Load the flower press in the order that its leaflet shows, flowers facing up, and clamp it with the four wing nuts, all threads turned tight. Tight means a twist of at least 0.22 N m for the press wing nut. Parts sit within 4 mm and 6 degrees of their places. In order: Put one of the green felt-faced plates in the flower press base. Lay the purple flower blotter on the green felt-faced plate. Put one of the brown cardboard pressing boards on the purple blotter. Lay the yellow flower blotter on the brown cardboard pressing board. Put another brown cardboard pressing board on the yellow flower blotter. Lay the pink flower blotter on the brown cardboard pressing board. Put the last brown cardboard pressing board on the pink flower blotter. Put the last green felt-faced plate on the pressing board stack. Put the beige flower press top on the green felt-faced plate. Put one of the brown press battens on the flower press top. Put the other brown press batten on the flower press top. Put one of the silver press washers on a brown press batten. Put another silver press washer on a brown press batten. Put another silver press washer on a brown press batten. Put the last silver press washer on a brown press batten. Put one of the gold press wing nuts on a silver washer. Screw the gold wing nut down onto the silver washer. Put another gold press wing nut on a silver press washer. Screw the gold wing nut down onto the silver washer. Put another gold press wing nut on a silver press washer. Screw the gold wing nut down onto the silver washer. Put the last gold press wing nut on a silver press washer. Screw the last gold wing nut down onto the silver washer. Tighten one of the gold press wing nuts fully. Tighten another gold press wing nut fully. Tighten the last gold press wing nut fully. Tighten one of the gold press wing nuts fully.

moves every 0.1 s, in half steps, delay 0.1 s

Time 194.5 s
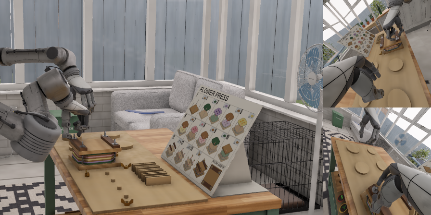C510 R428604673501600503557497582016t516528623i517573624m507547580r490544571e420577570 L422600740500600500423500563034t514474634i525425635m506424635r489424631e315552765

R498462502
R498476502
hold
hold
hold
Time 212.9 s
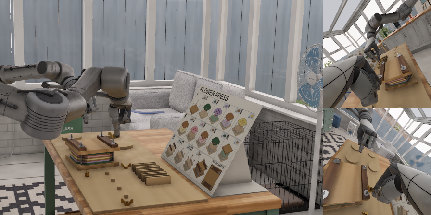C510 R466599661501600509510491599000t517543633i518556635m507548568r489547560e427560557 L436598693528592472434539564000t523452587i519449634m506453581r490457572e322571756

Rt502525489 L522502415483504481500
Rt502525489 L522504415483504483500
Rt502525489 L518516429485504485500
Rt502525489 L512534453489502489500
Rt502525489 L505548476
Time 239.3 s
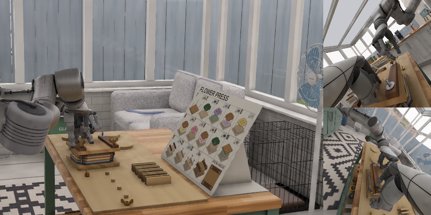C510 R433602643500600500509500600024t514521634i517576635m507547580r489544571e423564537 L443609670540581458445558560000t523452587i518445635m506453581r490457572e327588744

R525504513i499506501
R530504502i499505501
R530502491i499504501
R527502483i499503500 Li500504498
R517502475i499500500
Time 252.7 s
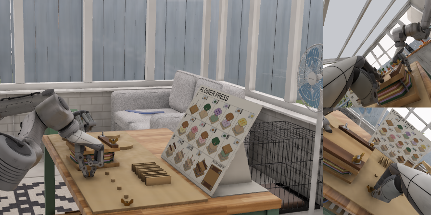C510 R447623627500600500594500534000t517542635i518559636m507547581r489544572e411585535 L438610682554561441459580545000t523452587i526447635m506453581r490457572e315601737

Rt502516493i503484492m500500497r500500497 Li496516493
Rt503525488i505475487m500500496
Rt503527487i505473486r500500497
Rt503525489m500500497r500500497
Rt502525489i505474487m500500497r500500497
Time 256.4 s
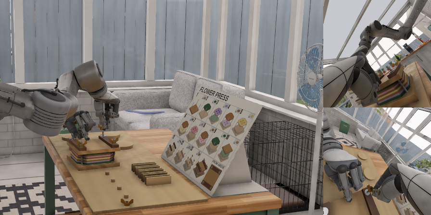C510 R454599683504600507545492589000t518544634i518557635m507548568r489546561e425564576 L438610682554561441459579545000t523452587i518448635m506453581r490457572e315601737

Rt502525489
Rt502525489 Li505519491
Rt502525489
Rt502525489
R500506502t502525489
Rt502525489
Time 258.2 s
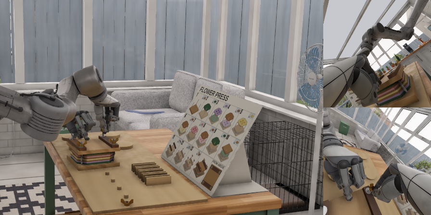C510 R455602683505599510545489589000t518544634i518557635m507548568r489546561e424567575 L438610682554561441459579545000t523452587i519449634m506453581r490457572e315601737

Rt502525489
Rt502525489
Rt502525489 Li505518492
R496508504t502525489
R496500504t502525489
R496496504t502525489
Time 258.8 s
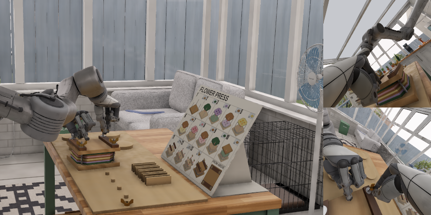C510 R455602683505599510545489589000t518544634i518557635m507548568r489546561e424567575 L438610682554561441459579545000t523452587i518448635m506453581r490457572e314601737

R498498504t502525489
Rt502525488
Rt502525488
Rt502525489
Rt502524489
Rt502524489
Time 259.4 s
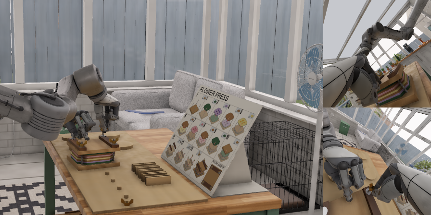C510 R454601683505599510545489589000t518544634i518557635m507548568r489546561e424566575 L438610682554561441459579545000t523452587i518448635m506453581r490457572e314601737

R498502504498500494500t502525489 Li505518491
R496500504493502486500t502525489
R494498506491502478500t502525489
R492498506489502473500t502525489 Li505520490
R492500506487502473500t502525489 Li505519491
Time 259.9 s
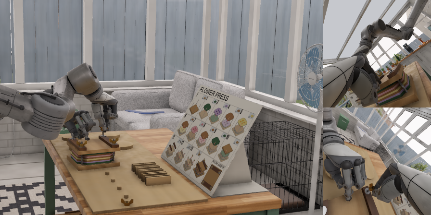C510 R454600683520598504544488589000t518544634i518557635m507548568r489546561e424566577 L438610682554561441459579545000t523452587i518448634m506453581r490457572e315601737

R494500506487502473500t502525489
R494500506489502473500t502525489
R494502504489500477500t502525488e507494480
R496504504491500484500t502525488
Rt502525489 Li505520491
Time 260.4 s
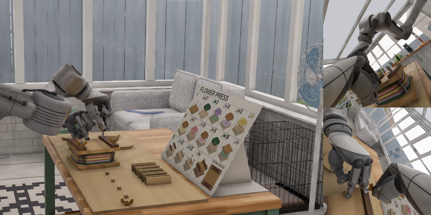C510 R453599684541591494542487590000t518544634i518557635m507548568r489546561e424565581 L438610682554561441459579545000t523452587i518448635m506453581r490457572e315601737

Rt502524489
R500502502t502524489
Rt502525489
R500504502t502525489
R502508502500500498500t502524489
R502512504t502525489
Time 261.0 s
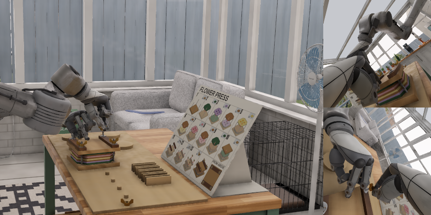C510 R454600683541591493542487590000t518544634i518557635m507548568r489546561e424565581 L438610682554561441459579545000t523452587i518448635m506453581r490457572e315601737

R500514504t502525489
R500518504t502525489
R500520502t502525489
R500516502t502525489
Rt502525489
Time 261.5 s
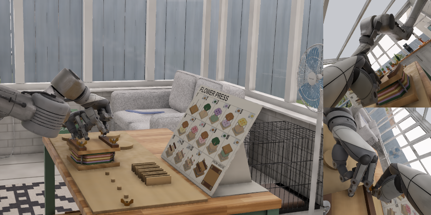C510 R454603684542591493542487590000t518545634i518558635m507548568r489546561e423567581 L438610682554561441459579545000t523452587i518448635m506453581r490457572e315601737

Rt502524489i505473486
Rt502524489
Rt502523490i505474487
R500504500500500504500t501511496i502487495 Li505520491
R500504498503500512500t500499500i501500500
R500504496503498516500i501500500
R500502496501498516500t500499500i500500499
R502502496501500516500t500499500i500499499
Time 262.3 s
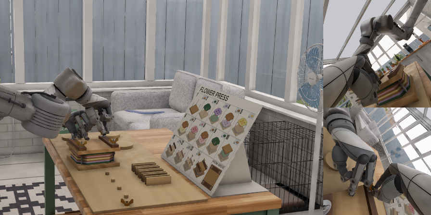C510 R454603683534594495542489590000t517544634i518562636m507548568r489546561e424566579 L438610682554561441459579545000t523452587i519449634m506453581r490457572e315601737

R500502496503500518500t500498500i500498499 Li505518492
R500502494503498518500t499494500i500501499m500500501r500500501
R500502494501498518500t498491500i499505498m500499505r500498505 Li504518492
R502500494501500518500t498488500i499509498r500497507
R502500496503500516500t498488500i499512498m500499508r500498507
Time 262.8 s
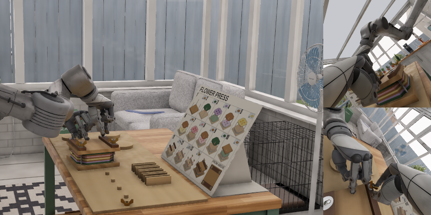C510 R453603681519598497543495590006t516536634i517569635m507548571r489545564e425565577 L438610682554561441459579545000t523452587i519449634m506453581r490457572e315601737

R500500496503498516500t498488501i499514499m500500505r500499505
R500500496503498518500t499491501i500508501m499501504r500500503 Li504517492
R502500498501498518500i500502501m499500504r500500502e508490458
R502500498501498516500i500498501 Li504518492
R499500490503500512500m500500502r500500501
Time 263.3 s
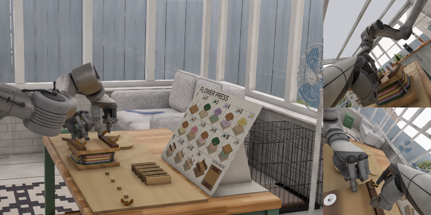C510 R453603679504600499542499591026t514522635i516582635m506547579r489543571e426563575 L438610682554561441459579545000t523452587i518448635m506453581r490457572e314601737

R497502480m500500501
R491504478500500502500 Li504518492
R483504483
R476504495i501495500
R472504507i501494500
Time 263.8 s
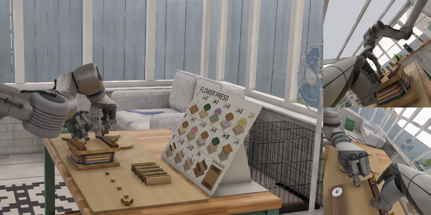C510 R450602675500600500542500591028t514521635i515584635m506547580r489543571e426564570 L438610682554561441459579545000t523452587i518448635m506453581r490457572e314601737

R473504517i501493500
R471504529
R476504537i502496500 Li504517492
R488506539
R502506534i502502500
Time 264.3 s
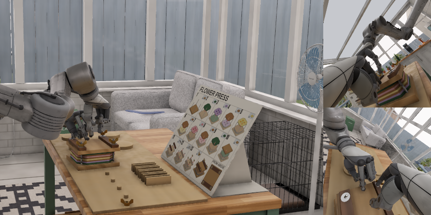C510 R445602679500600500543500590023t514521635i516575635m506547580r489543571e425565575 L437610682554561442459579545000t523452587i519449634m506453581r490457572e314601737

R517506523i501505501e507488486
R525504511i500507501
R530504498i499507501
R529502489i499507500
R525502479i498505500
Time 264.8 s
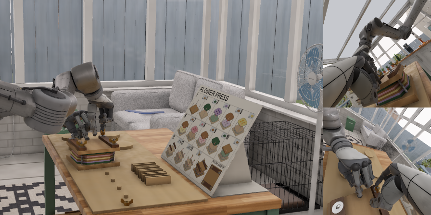C510 R450603682500600500542500591025t514522635i518579636m506547580r489543571e426562577 L437610682554561442459579545000t523452587i518448635m506453581r490457572e314601737

R517504473i498503500
R506504470i498499500
R493504476
R483504483i499495499
R474504495i500493499 Li504519491
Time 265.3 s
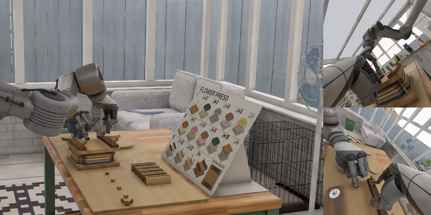C510 R451603675500600500542500591029t514521635i515586636m506547580r489543571e426563570 L438610682554561441459579545000t523452587i518448635m506453581r490457572e314601737

R470504507i500492499
R471504519i501492500
R471504529i502493500
R476504537 Li505519491
R490504539
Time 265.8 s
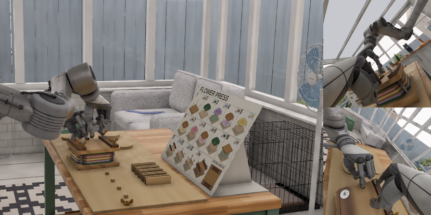C510 R446603677500600500543500590024t514521635i515577635m506547580r489543571e425565573 L438610682554561442459579545000t523452587i519449634m506453581r490457572e314601737

R504504534
R517506523i500504501 Li504518492
R525506511i500506501
R530504498i500507501
R529502487i499507500
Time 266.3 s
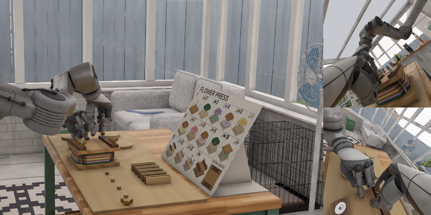C510 R448603683500600500542500591024t514522635i518576635m506547580r489543571e425563578 L437610682554561441459579545000t523452587i519449634m506453581r490457572e315601737

R525502479i498506500
R515504473 Li504517492
R505504472
R499504478i499497500 Li504518492
Ri500495500
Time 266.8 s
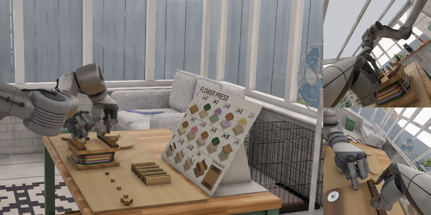C510 R452603676500600500542500591029t514522635i516586636m506547580r489543571e426564571 L438610682554561442459579545000t523452587i518447635m506453581r490457572e314601737

Ri500494500
Ri500493500
Ri500493499
R492502498i501493499
R484504493i501493499
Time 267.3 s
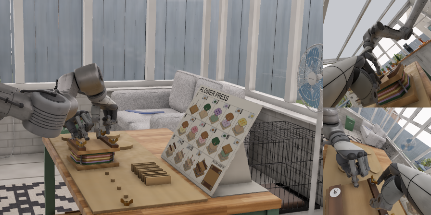C510 R452603676500600500542500591027t514521635i515583636m506547580r489543571e426564571 L438610682554561441459579545000t523452587i518448635m506453581r490457572e315601737

R476504497i501493499
R470502507 Li504518492
R471504519
R475504529i501495500
R482504535
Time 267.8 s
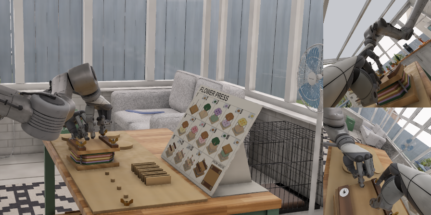C510 R446603676500600500543500590024t514521635i515578634m506547580r489543571e425565572 L438610682554561441459579545000t523452587i519449634m506453581r490457572e314601737

R492504536 Li504517492
R504506532i501502501e504492492
R517506523i500505501
R525506511i500507501
R530504497i499508501
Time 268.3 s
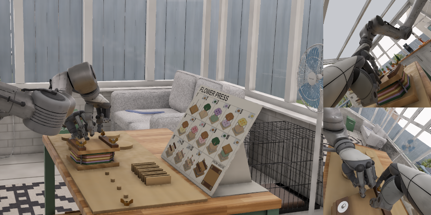C510 R447603683500600500542500591022t514522635i517574635m506547580r489543571e425563578 L437610682554561441459580545000t523452587i518448635m506453581r490457572e314601737

R529502485i499508501
R525502477
R515504473i498503500
R505504472 Li504519491
R491504476i499497499
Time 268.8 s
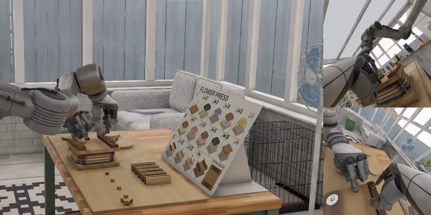C510 R452603678500600500542500591028t514522635i516585636m506547580r489543571e426563572 L438610682554561441459580545000t523452587i518447635m506453581r490457572e314601737

R481504483i500495499
R474504495i500493499
R470504509i501492500 Li505520491
R471504521i501492500
R472504531i502493500
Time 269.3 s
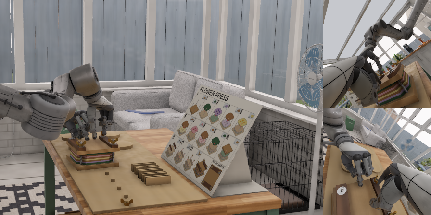C510 R448603675501600500543500590027t514521635i515583635m506547580r489543571e425565570 L438610682554561441459579545000t523452587i519449634m506453581r490457572e315601737

R476506539
R488506539 Li504517492
R502506532i501502500
R517506523i501505501
R527504511i500507501
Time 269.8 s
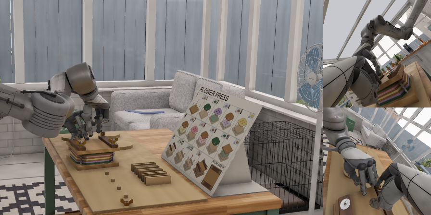C510 R445603682500600500542500591022t514521635i517573634m506547580r489543571e425564578 L437610682554561441459580545000t523452587i519449634m506453581r490457572e314601737

R530504497i499508501
R527504487
R523504477i498505500
R515504473 Li504518491
R505504472
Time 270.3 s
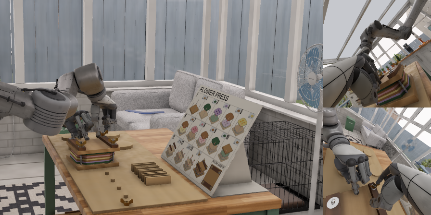C510 R452603679500600500542500591028t514522635i517584636m506547580r489543571e426564574 L438610682554561441459580545000t523452587i519448634m506453581r490457572e314601737

R491504476i499497500
R481502485i500495500e505500446 Li505519490
R476502497i500494500
R470504509i501492499 Li504519491
R471504519i501492499
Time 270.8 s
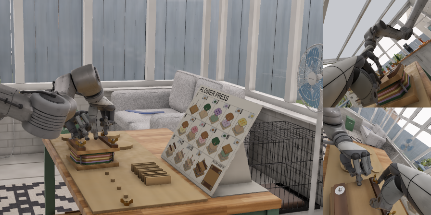C510 R449603675500600500543500590028t514521635i514585636m506547580r489543571e426564570 L438610682554561441459579545000t523452587i519449634m506453581r490457572e315601737

R471504529i502492499
R476504539i502495500 Li504519491
R490506541
R504506534i501501501
R515506523i501505501 Li504517492
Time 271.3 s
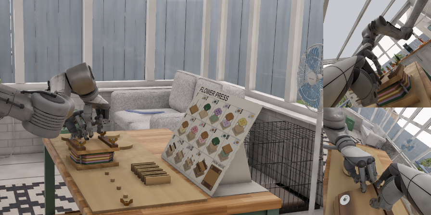C510 R445603681500600500543500590022t514521635i517572634m506547580r489543571e425564577 L437610682554561442459579545000t523452587i519450634m506453581r490457572e314601737

R527506511i500508501 Li504517492
R530506498i499509501
R529504485i499509501 Li504517492
R525504475i498507501
R515504471
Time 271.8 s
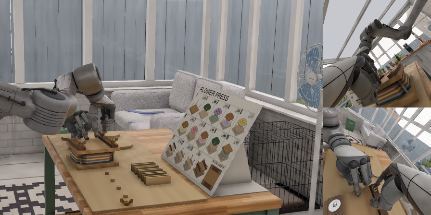C510 R451603681500600500542500591027t514522635i518583636m506547580r489543571e426563575 L437610682554561442459579545000t523452587i518448635m506453581r490457572e314601737

R505504472i498499500
R497504480i499496500
Ri499494500
Ri500493499
Ri501493499
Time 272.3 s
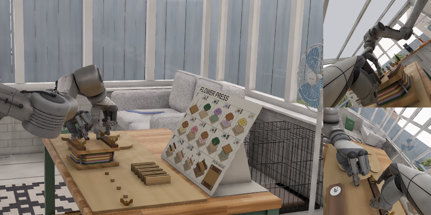C510 R452604675500600500542500591029t514521635i515585636m506547580r489543571e426564571 L438610682554561442459579545000t523452587i519449634m506453581r490457572e314601737

Ri501493499
R492502498i501493499
R482502495
R476502499
R472502509i501494500
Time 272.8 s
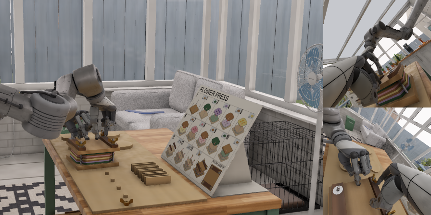C510 R450604675500600500542500591026t514521635i515581635m506547580r489543571e426565569 L438610682554561441459579545000t523452587i519449634m506453581r490457572e314601737

R473504519
R475504529
R486504535i502497500
R494506534
R505506530i501504501
